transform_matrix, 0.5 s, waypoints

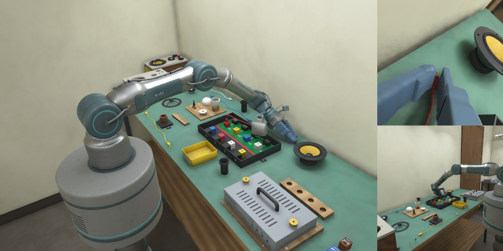R 713 -397 19, -4 -80 -60, -97 -11 21, 9. Base. Camera -368 -791 784, 62 60 -51, 65 -75 -10
matrix: 0.236 -0.971 -0.042 0.713 -0.590 -0.109 -0.800 -0.397 0.772 0.214 -0.598 0.019; gripper: 0.009
base: 0.000 0.000 0.000

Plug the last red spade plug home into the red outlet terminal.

matrix: 0.223 -0.973 -0.052 0.696 -0.642 -0.107 -0.759 -0.372 0.734 0.203 -0.649 0.070; gripper: 0.000
